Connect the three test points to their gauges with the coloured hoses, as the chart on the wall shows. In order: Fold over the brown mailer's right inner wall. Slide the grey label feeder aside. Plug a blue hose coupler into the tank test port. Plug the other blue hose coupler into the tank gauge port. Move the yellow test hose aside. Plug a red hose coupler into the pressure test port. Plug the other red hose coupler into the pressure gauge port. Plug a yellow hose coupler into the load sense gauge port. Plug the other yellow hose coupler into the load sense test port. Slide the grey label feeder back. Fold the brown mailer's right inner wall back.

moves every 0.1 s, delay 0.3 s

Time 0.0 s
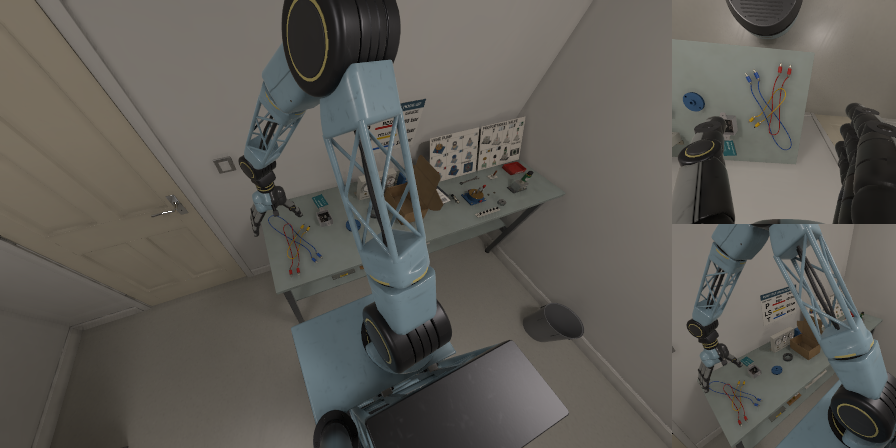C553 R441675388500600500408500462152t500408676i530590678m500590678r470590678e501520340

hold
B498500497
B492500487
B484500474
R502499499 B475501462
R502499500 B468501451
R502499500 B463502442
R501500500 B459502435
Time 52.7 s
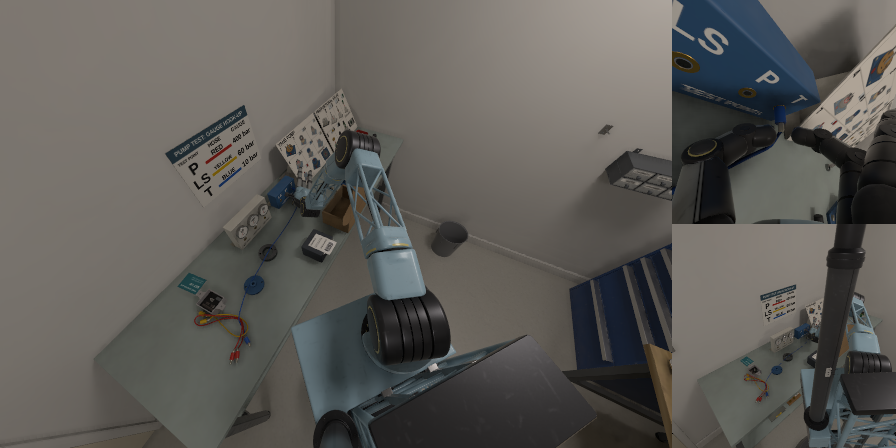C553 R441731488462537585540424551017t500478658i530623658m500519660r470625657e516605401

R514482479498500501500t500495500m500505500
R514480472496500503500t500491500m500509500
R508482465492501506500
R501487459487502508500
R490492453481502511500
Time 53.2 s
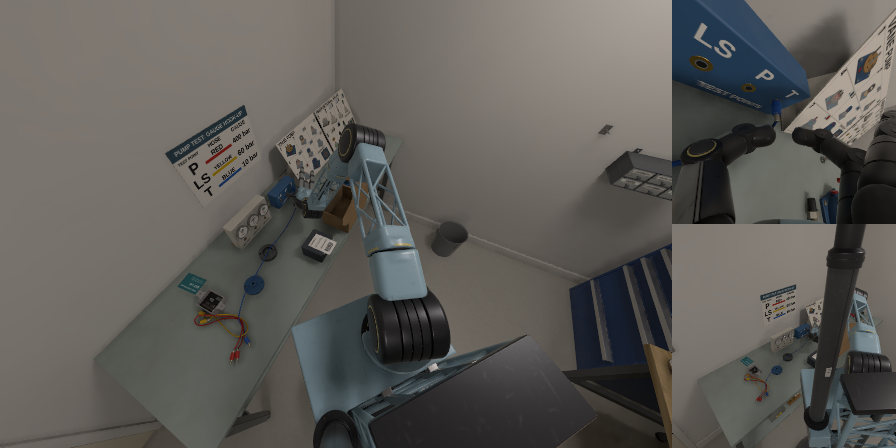C553 R446726481462537585541425552020t500477658i530623658m500521660r470625657e520597400

R484496448477503512500e520478494
R481498445475505512500
R480499444475507512500
R478499443475508511500
R478499443474509509500
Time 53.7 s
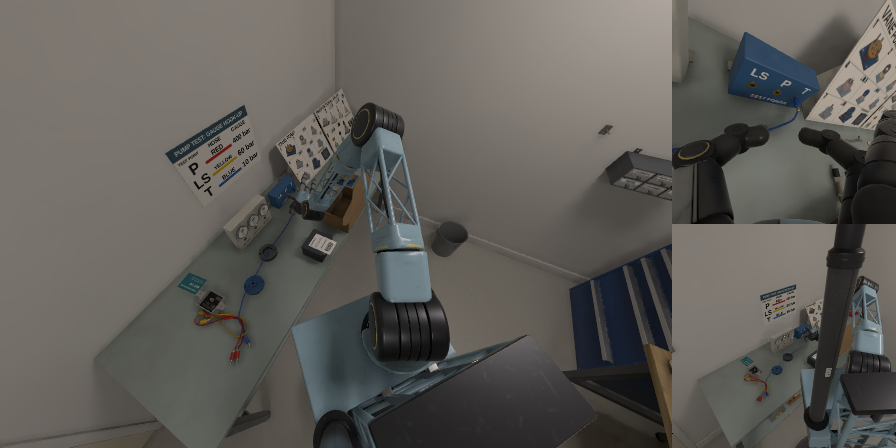C553 R444720458458552574554448567035t500470657i530623658m500528660r470625657e529583397

R478499444474511508500
R478499443475512506500
R479499444476513505500
R479499445476514503500
R479499446477515502500
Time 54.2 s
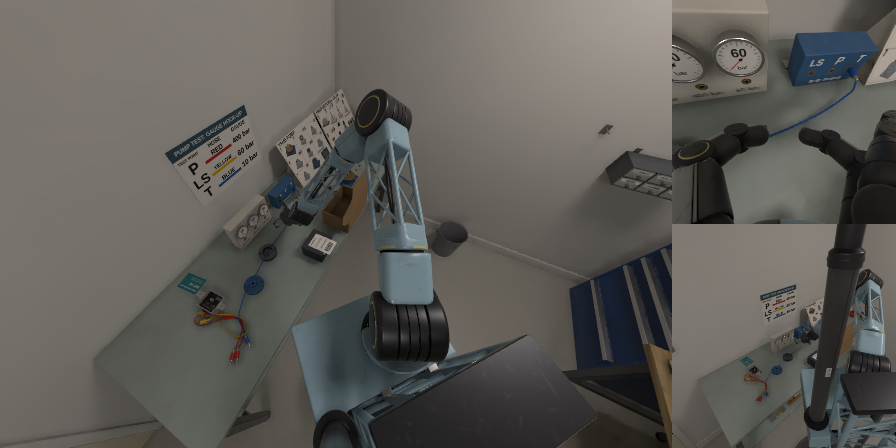C553 R434720428457573553572492569036t500469658i530623658m500528660r470625657e530574394

R478499447479515501500
R479500448480516499500
R480500450481516498500e466488487
R480500450482517498500
R480500450482517497500
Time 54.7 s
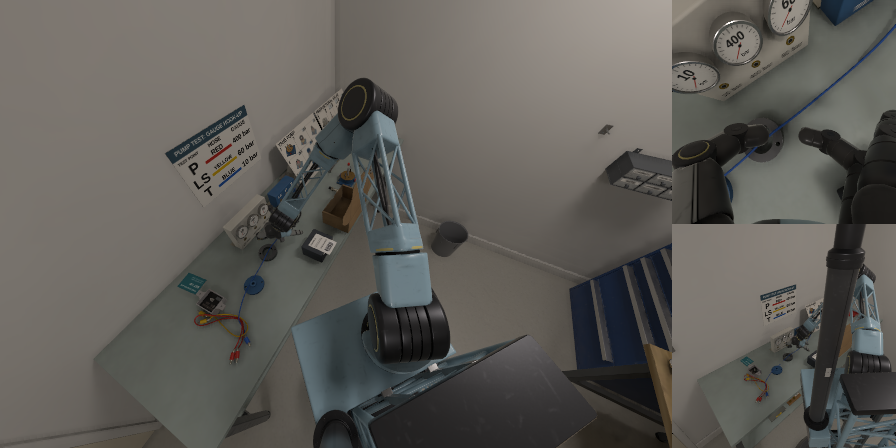C553 R424720398463588531587521544036t500469658i530623658m500528660r470625657e518567389

R480499450483518496500
R479499449484518494500
R480500448485519493500e474510496
R479500447485520493500
R479501446486520492500
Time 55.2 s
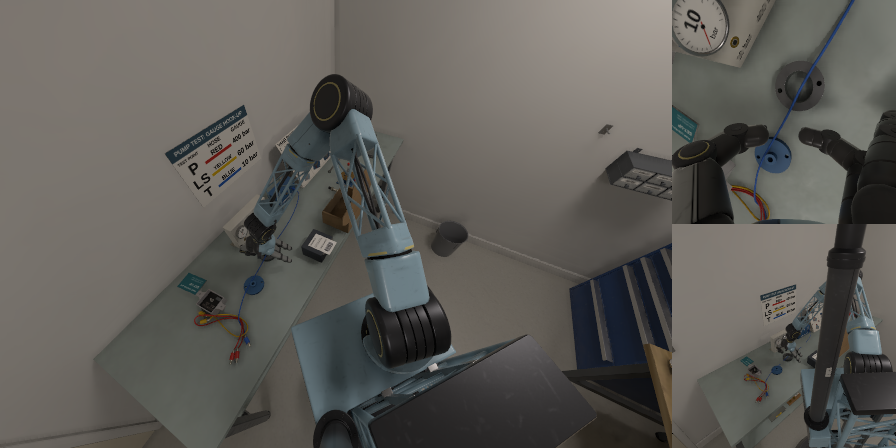C553 R414720371474596511596526507036t500469658i530623658m500528660r470625657e501563383

R479501446486520491500
R480503450487520490500
R483505456489518491500
R487508466492513493500
R491510477495509496500
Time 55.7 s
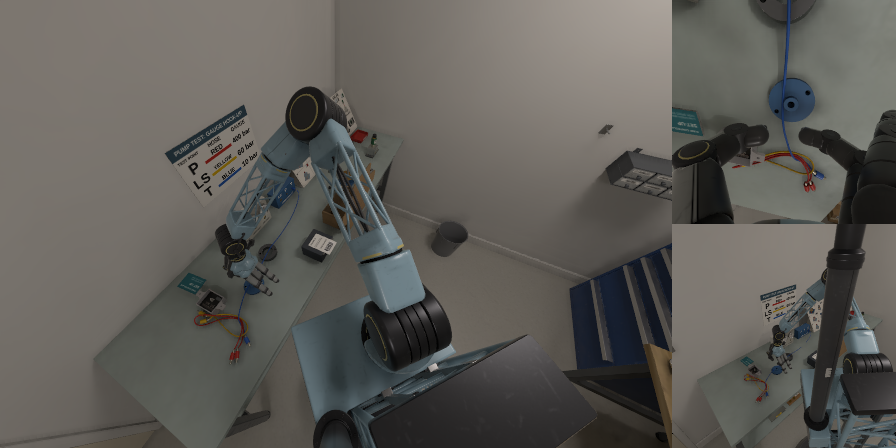C553 R404720343488599493594509466036t500469658i530623658m500528660r470625657e487569381

R497509488497505498500
R499507497
R500504500
hold
hold
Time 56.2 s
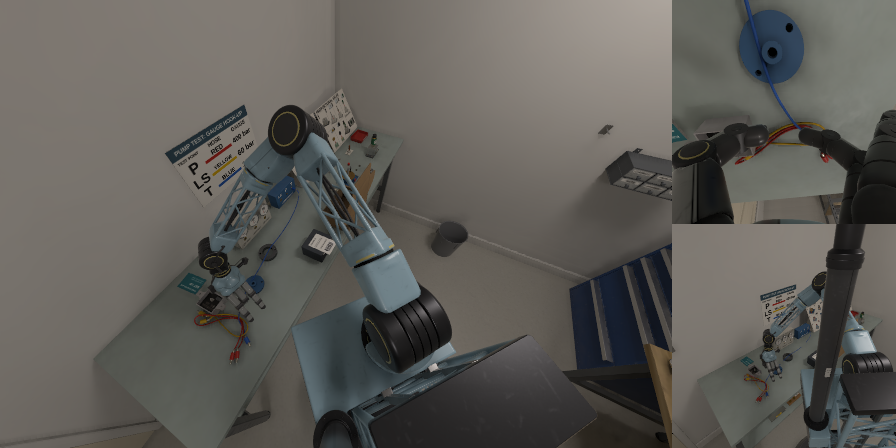C553 R398724327497598482583493445036t500469658i530623658m500528660r470625657e476578379

hold
R501505500t500503500m500498500
R501512500t500506500m500495500
R500522500m500495500
R499529500m500495500
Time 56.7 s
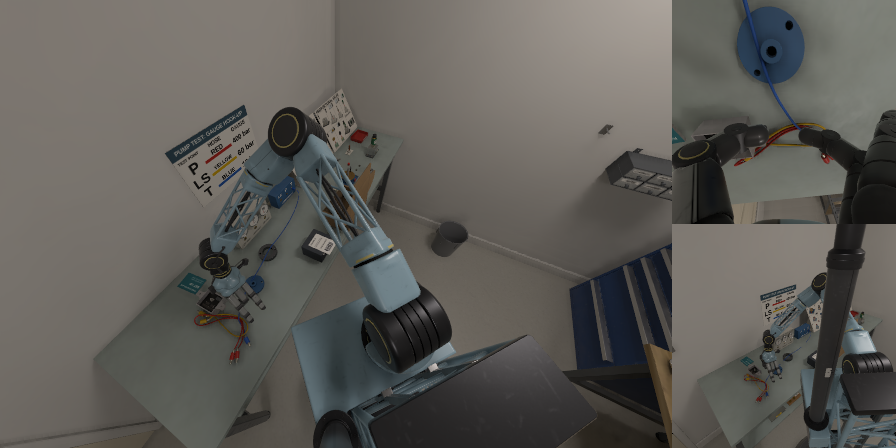C553 R398725327497598482583493445036t500469658i530623658m500528660r470625657e476579379

R500530499t500502500m500496500
R500526501500500501500t500502500
R501519500t500499500i500501499m500498499
R501513500t500502499i500499501m500494498r500496504
R500508499t500502500i500502498m500500499r500500499
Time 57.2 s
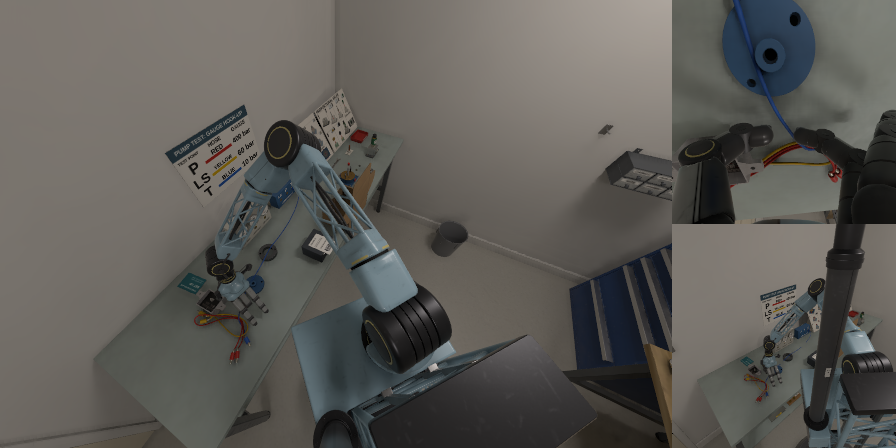C553 R398738327497598482583492445023t500475658i530623658m500522660r470625657e472587380

R500504500t500502499i500501499m500498499r500499501
Rt500501501i500502498m500503501r500502498
R501503500t500500502i500503497m500502501
hold
Rt500500502i500503497m500499501
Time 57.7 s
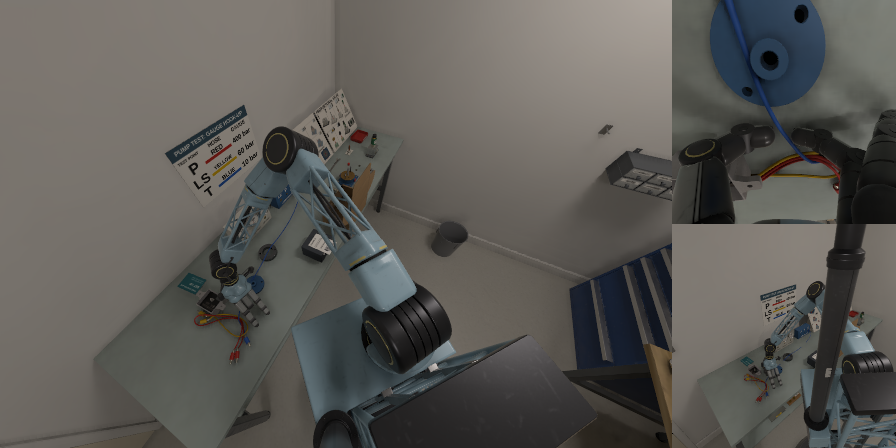C553 R398743327496598482584493446018t500477656i530622659m500519659r470624658e469591380

Rt500504501m500495500
hold
Rm500495500
Rt500503501i500503497m500495500
Rm500495500
Rt500502501m500495500
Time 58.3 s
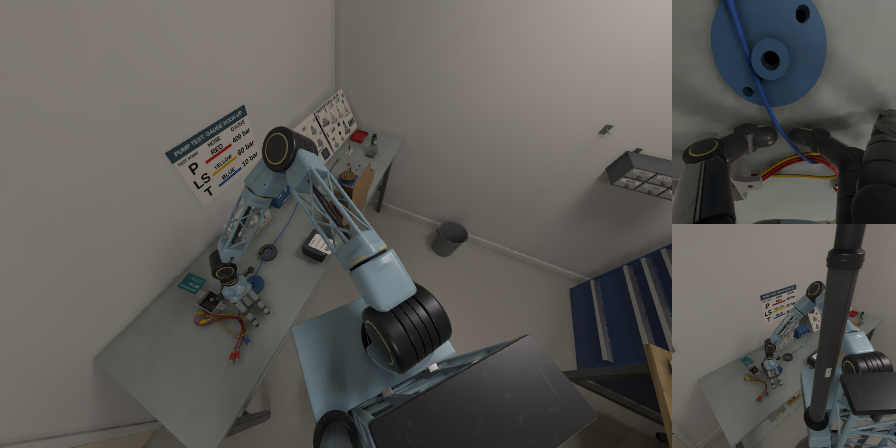C553 R398743327496598482584494446012t500481656i530622660m500516660r470624657e469591380

Rt500503501m500495500
Rm500495500
Rt500503501m500495500
Rt500504501m500495500
Rm500494500
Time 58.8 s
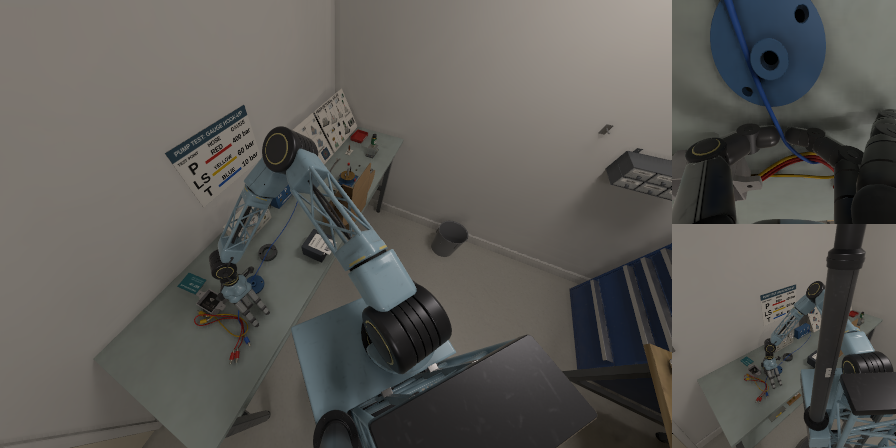C553 R398743327496598482584494446004t500483657i530621660m500511660r470624657e469591380

Rt500499500m500498499
Rt500502499i500502498m500494497r500498502
Rt500504498i500498501m500491495r500493506
Rt500506498i500494504m500489494r500493506
Ri500493505r500492506
Ri500494504r500492506
Ri500494504r500492506
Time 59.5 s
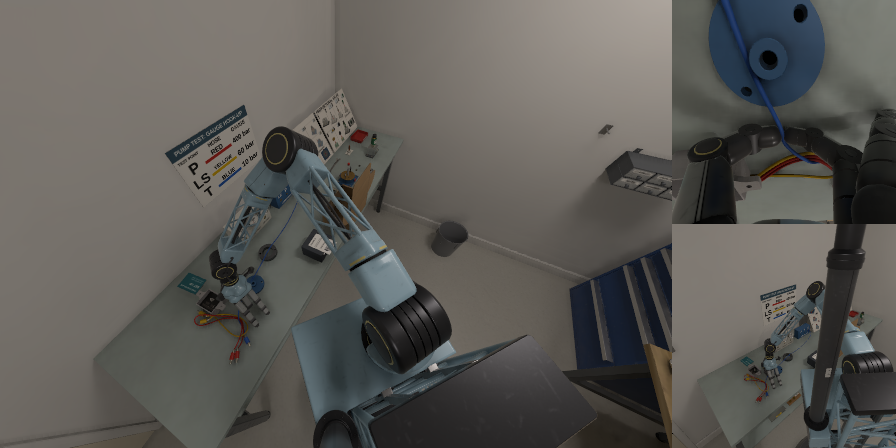C553 R398743327496598482584493446001t500485657i530619662m500509660r470622659e469591380

Ri500495504r500492505
Rr500492505
Ri500495503r500492505
R500500501r500492505
R500497501i500494504r500493504
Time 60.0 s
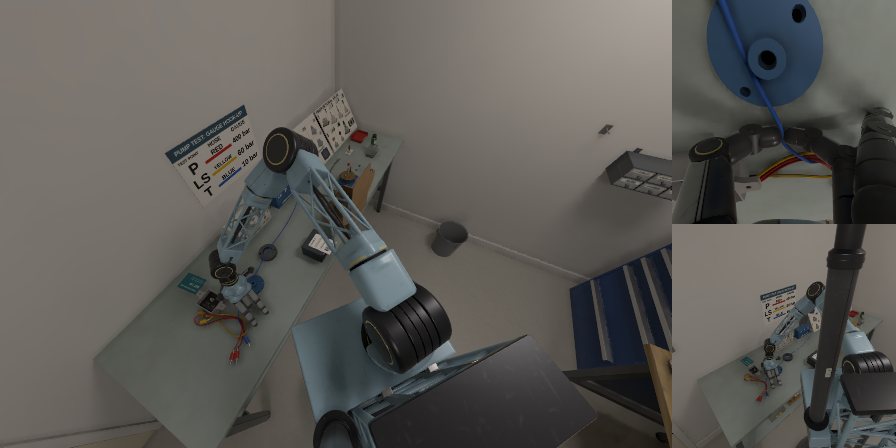C553 R398743327497598481584492446000t500486657i530613667m500508660r470610668e469592380

R500491501i500492505
R500483501i500492505
R501476501i500493504r500498501
R502471502t500503499i500494503m500493496
R503467503t500501500m500495498r500499500
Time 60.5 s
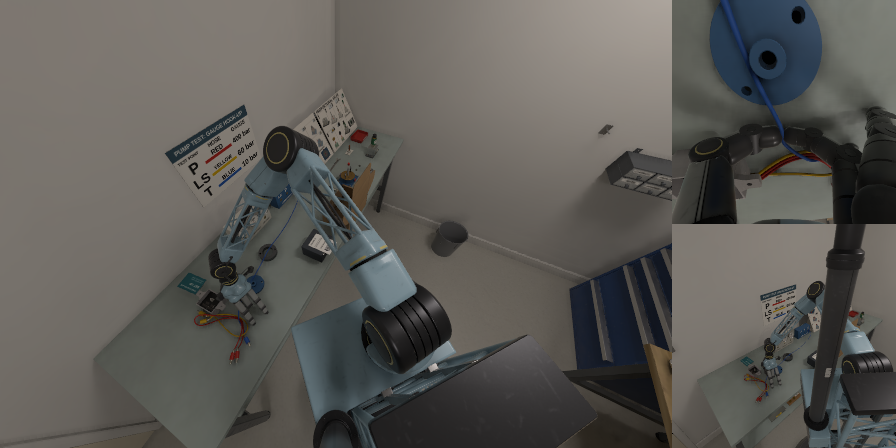C553 R399742327497598481583492445000t500486657i530609669m500508660r470599675e470590380

R502465503t500502499r500501499
R503465502t500503499i500497501m500493497r500500499
R503465503i500496502m500492496r500499500
R503465503t500504498i500496502m500491495r500498501
R504466504t500505497m500490494r500498501
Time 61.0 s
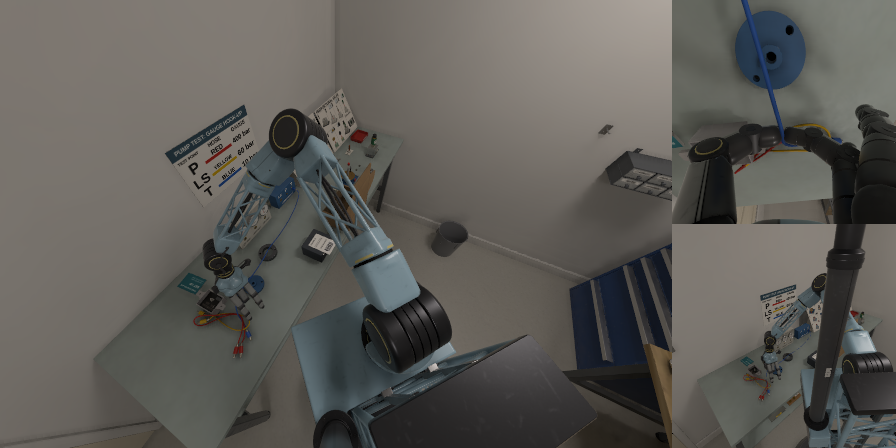C553 R399726328496598482584493445000t500485657i530601674m500509661r470597675e477579380

R505466505t500506497i500498501
R505466506m500490494
R506466506
R506467506i500499500
R506470505
